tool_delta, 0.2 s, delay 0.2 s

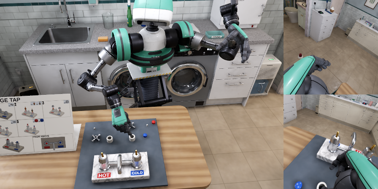R -66 818 732, 38 92 3, 6 0 -100, 28, tips 15 17 124, 15 76 125, 6 43 73, -10 41 64, -22 40 58. L 385 442 829, -50 63 -60, -84 -19 50, 96, tips 15 12 123, 21 -106 124, 4 -106 125, -13 -107 122, -28 -104 102. Base. Camera 923, -1 63 78, 100 1 0

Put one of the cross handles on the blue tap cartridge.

R478413523514500467499t500501500i500500500m500500501r500499502l500500501 L500500500500500500500 B500500500
